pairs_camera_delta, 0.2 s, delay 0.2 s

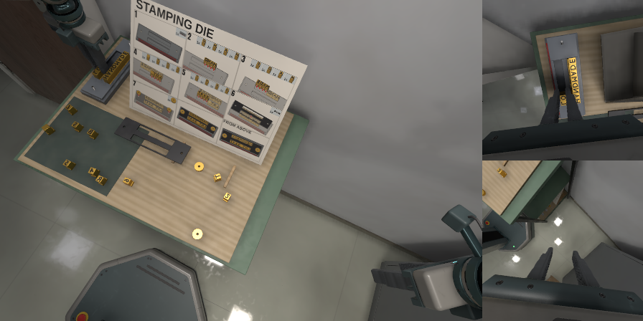R 290 215 501, -11 33 94, 98 -13 16, 50. L -408 -273 760, -10 34 94, 90 42 -6, 15. Base. Camera 717, 10 -34 -94

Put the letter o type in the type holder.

R: position x=+0 y=+0 z=+0 | L: position x=+0 y=+1 z=-1 rotation rx=+0.0 ry=+0.0 rz=+0.0 grip=+15 | base forward=+0 left=+0 turn_left=+0.0
